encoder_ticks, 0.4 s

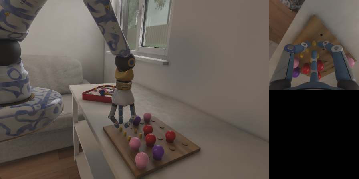R joints 42 40 35 118 -40 34 -1, 453 -88 52, 0 0 -100, 93 37 1, 24, tips 0 -20 147, 17 10 147, -18 10 147. Torso joints 535. Camera 287 -603 352, 36 89 -27, 93 -36 8
2522,2499,2444,3393,1593,2435,2041,24,0,-20,147,17,10,147,-18,10,147,535

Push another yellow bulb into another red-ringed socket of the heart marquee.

2496,2526,2412,3390,1568,2405,2064,10,0,-12,147,10,6,147,-11,6,147,535
